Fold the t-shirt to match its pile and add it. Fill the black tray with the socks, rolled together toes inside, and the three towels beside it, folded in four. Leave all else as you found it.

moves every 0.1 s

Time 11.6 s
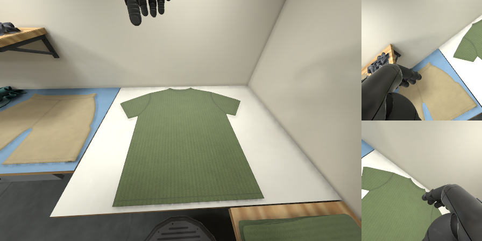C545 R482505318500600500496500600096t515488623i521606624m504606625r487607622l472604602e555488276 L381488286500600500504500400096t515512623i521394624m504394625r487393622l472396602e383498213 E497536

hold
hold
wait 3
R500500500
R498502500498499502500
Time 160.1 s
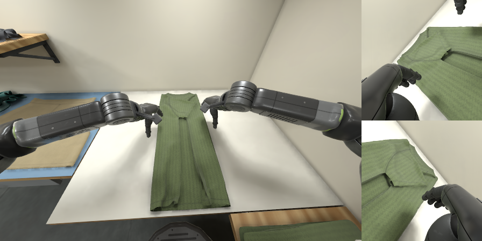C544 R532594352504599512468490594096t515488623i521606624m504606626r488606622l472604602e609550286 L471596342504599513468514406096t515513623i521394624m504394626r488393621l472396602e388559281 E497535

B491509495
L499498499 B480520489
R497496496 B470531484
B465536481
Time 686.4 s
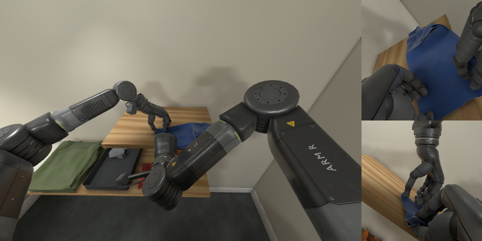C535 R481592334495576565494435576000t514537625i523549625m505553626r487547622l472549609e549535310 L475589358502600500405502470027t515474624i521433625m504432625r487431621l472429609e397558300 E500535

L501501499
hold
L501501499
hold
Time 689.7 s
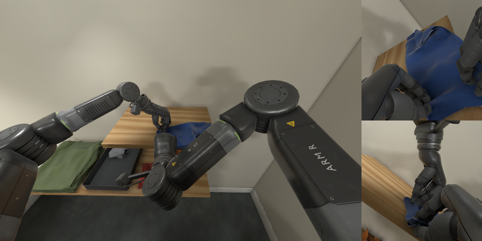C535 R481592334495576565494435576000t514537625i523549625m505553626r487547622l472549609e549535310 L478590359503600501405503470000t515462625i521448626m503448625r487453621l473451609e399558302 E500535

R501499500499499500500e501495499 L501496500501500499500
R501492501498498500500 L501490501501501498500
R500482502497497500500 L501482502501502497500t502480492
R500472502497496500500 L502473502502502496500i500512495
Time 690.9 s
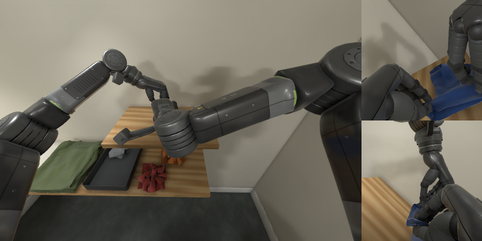C535 R480563338485583554477444579000t514537625i523549625m504553626r487547622l472549609e570517301 L479563363519598504404520480000t517461624i523449626m504451624r487453621l473451609e403550303 E500535

R500465502498493500500 L500466502501503495500
R499465502498495500500e511488489 L499465502501502495500e509485502
R498465502498496500500e506487489 L497466501501502496500e508483501
R495465501499496500500e503488491 L495466500501501496500
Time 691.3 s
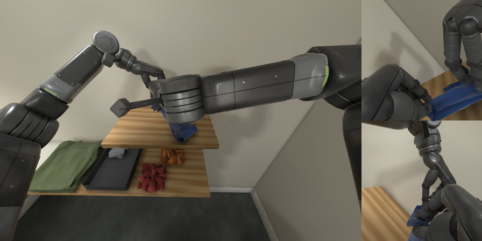C535 R479550340481585550470447579000t514537625i523549625m504553626r487547622l472549609e575512296 L478549364526596504405527483000t517461624i523449626m504451624r487453621l473451609e406544304 E500535

R493465500499496499500e499489493 L493466500501501496500
R491466500499496499500e496489494 L491466501501501496500
R489466500499496500500e494490495 L489466501501501496500
R488466500499496500500e492491495 L488466500501501496500
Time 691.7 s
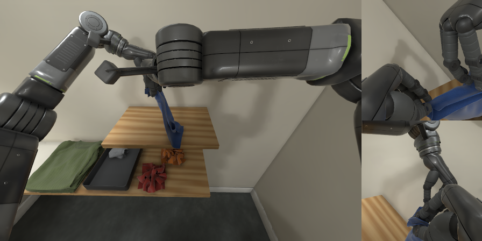C535 R475535341479586547465448578000t514537625i523549625m504553626r487547622l472549609e574508294 L475534365533594505407533486000t517461624i523449626m504451624r487453621l473451609e408538304 E500535

R489468500499496500500e491492496 L488468500501501497500
R490471499499496499500 L489472499500501497500
R491476499499497500500 L492477499
R494483499499498500500 L494483499500500498500
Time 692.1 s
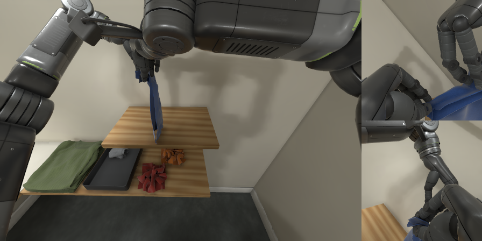C535 R471524341478587544460450577000t514537625i523549625m504553626r487547622l472549609e570505292 L470523365537593505408537487000t517461624i523449626m504451624r487453621l473451609e412532304 E500535

R496488498 L497488499501500499500
hold
hold
hold
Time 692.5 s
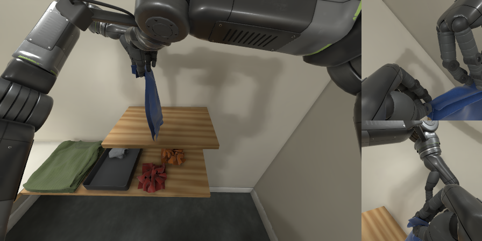C535 R469521341477587544460451577000t514537625i523549625m504553626r487547622l472549609e569504292 L469520365538592505408538487000t517461624i523449626m504451624r487453621l473451609e413530304 E500535

L501499499
hold
hold
hold
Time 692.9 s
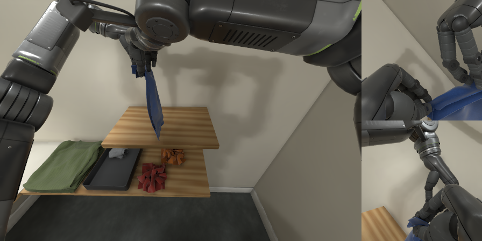C535 R469521341477587544460450577000t514537625i523549625m504553626r487547622l472549609e569504292 L469520365538593505408538487000t517461624i523449626m504451624r487453621l473451609e413530304 E500535

hold
hold
hold
hold
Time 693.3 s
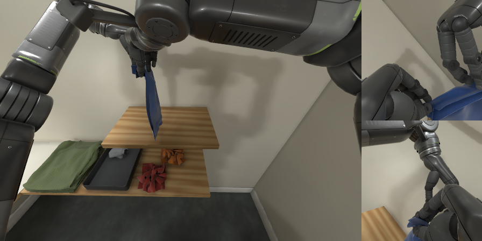C535 R469521341477587544460450577000t514537625i523549625m504553626r487547622l472549609e569504292 L469520365538593505408538487000t517461624i523449626m504451624r487453621l473451609e413530304 E500535

hold
hold
hold
hold
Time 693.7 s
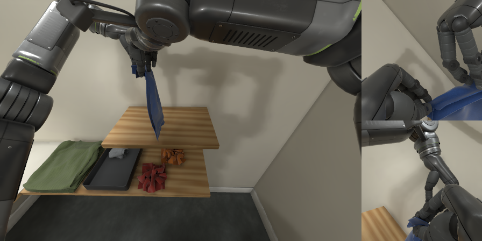C535 R469521341477587544460450577000t514537625i523549625m504553626r487547622l472549609e569504292 L469520365538593505408538487000t517461624i523449626m504451624r487453621l473451609e413530304 E500535

hold
hold
hold
hold
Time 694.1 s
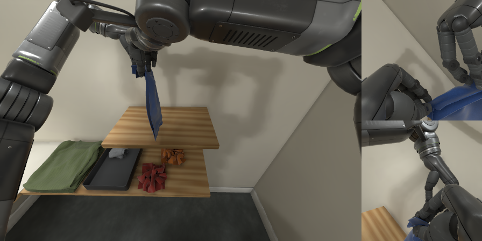C535 R469521341477587544460450577000t514537625i523549625m504553626r487547622l472549609e569504292 L469520365538593505408538487000t517461624i523449626m504451624r487453621l473451609e413530304 E500535

hold
hold
hold
hold
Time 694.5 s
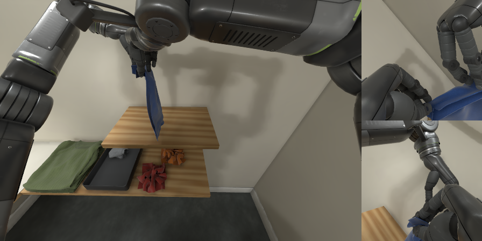C535 R469521341477587544460450577000t514537625i523549625m504553626r487547622l472549609e569504292 L469520365538593505408538487000t517461624i523449626m504451624r487453621l473451609e413530304 E500535

hold
hold
hold
hold
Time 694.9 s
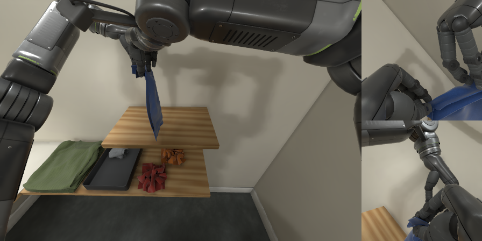C535 R469521341477587544460450577000t514537625i523549625m504553626r487547622l472549609e569504292 L469520365538593505408538487000t517461624i523449626m504451624r487453621l473451609e413530304 E500535

hold
R506502498 L506503498500500501500
R511505498 L511506498500500502500
R517509499 L517511499500500503500
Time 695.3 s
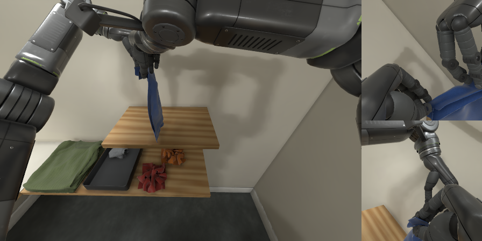C535 R471522341477587544460450577000t514537625i523549625m504553626r487547622l472549609e571505292 L470522365536593505408537487000t517461624i523449626m504451624r487453621l473451609e413531304 E500535

R521511499501499501500 L522512499500501503500
R524513499e523508499 L524513499499500503500
R524512498500500500500 L524512498500500503500
R524511498 L524512498500500503500
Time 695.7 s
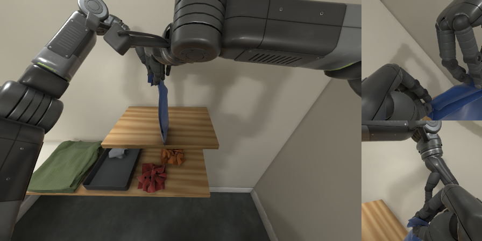C535 R480528341476586545460450576000t514537625i523549625m504553626r487547622l472549609e579508292 L480528365532595504406532487000t517461624i523449626m504451624r487453621l473451609e415533305 E500535

R523511498 L524511498500500503500
R523512498 L524511499
R524512498 L525511499500500502500e510501504
R524512499 L524512499500500502500
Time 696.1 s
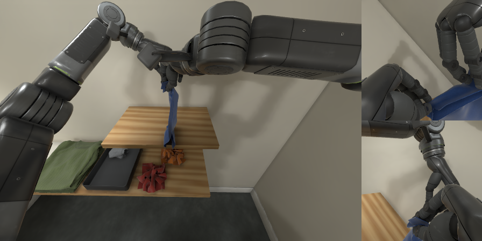C535 R489533341477586545460450576000t514537625i523549625m504553626r487547622l472549609e588512291 L489533365529596504405529487000t517461624i523449626m504451624r487453621l473451609e418535307 E500535

R523512499 L524512499500500502500
R522514498e521511494 L523513498500500502500
R521515498e521511493 L522514498
R520515498e520512494 L520515499500500501500
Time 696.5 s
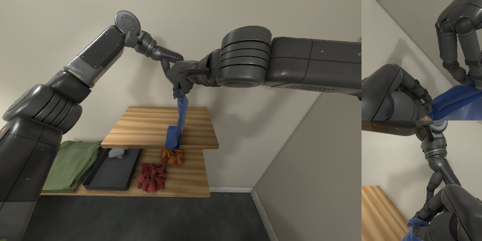C535 R498539341476586545460450576000t514537625i523549625m504553626r487547622l472549609e597516288 L498539365526596504404526487000t517461624i523449626m504451624r487453621l473451609e422536309 E500535

R520515498e520513494 L520516499500500501500
R520516499e519513493 L520516499500500501500
R520516499 L519516499500500501500
R519517499 L519516499500500501500
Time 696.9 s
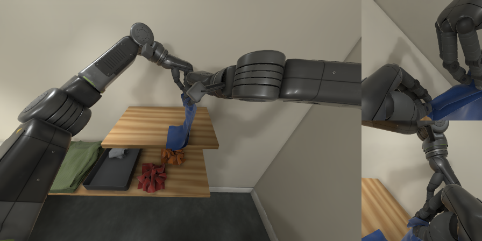C535 R505545341476586544460450576000t514537625i523549625m504553626r487547622l472549609e604522285 L505545365525597503404525487000t517461624i523449626m504451624r487453621l473451609e426539310 E500535

R519517498 L519516499500500501500
R518517498 L519517498500500501500
R518517498 L518517498500500502500
R518518498 L518517499
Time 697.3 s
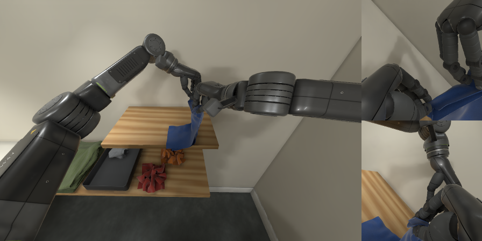C535 R514553341477586545460450576000t514537625i523549625m504553626r487547622l472549609e611528282 L513553365522597503403522487000t517461624i523449626m504451624r487453621l473451609e430542312 E500535

R517517499 L517518499500500501500
R515516499 L515517499
R512513499 L512513499501500501500e508502502
R508510498 L508510499
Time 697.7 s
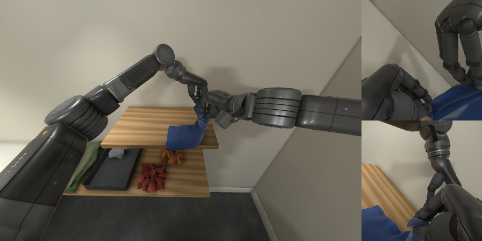C535 R520559341476586544460450576000t514537625i523549625m504553626r487547622l472549609e616534278 L519559365521598503403521487000t517461624i523449626m504451624r487453621l473451609e433544313 E500535

R506507499 L505506499
L503503498500500500500
hold
R499499498
